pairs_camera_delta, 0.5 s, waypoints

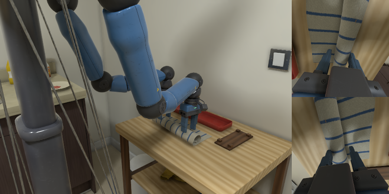R 197 144 1072, -4 95 30, 81 -14 57, 49. L 94 97 1207, -4 95 30, -81 14 -57, 49. Base. Camera 559, -2 -94 -35

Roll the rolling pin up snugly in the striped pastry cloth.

R: position x=+47 y=-14 z=+30 rotation rx=+2.4 ry=+1.2 rz=-3.4 | L: position x=+46 y=-14 z=+31 rotation rx=+2.7 ry=+1.3 rz=-3.8 | base forward=+0 left=+0 turn_left=+0.0
